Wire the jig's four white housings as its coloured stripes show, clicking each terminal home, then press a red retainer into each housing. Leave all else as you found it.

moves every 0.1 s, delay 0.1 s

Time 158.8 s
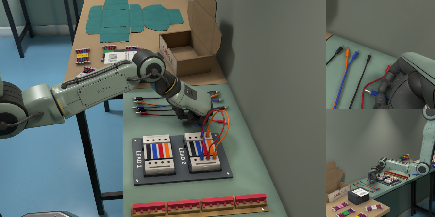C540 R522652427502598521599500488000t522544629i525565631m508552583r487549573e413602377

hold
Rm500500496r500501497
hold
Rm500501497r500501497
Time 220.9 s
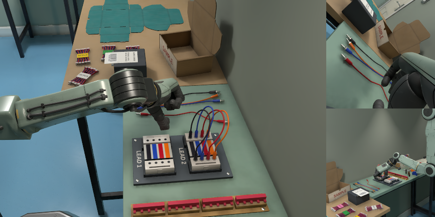C540 R503640418533594508524484596018t522530629i523583630m508552589r487548580e398602371

R490505518503511514500
R489505518502511514500
R487504517501511514500
R486504516501511514500
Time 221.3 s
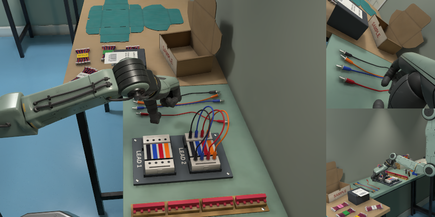C540 R499643425515599507541487590018t522530629i523583630m508552589r487548580e400602371

R486504515501511513500
R487504514500510512500
R490502510500507508500
R494501506500504505500
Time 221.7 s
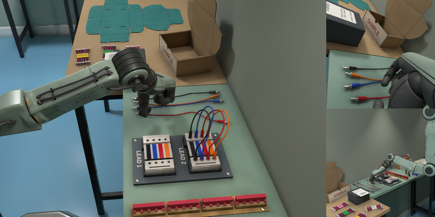C540 R491645433494600506558498581018t522530629i523583630m508552589r487548580e401602371

hold
hold
hold
R501500500
R502500500 B498500500
